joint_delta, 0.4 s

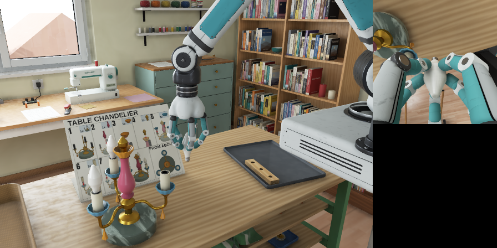R joints -45 25 114 0 40 -155, 397 342 263, 0 0 -100, -94 -35 0, 28, tips 0 -22 146, 21 -7 145, 13 18 146, -13 17 145, -21 -7 145. Torso joints 850. Base. Camera -332 748 628, 82 -46 -34, -49 -87 -1

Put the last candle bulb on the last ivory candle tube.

R440553398502549398485t500509496i486505492m492486492r508488493l513504493 B500500500
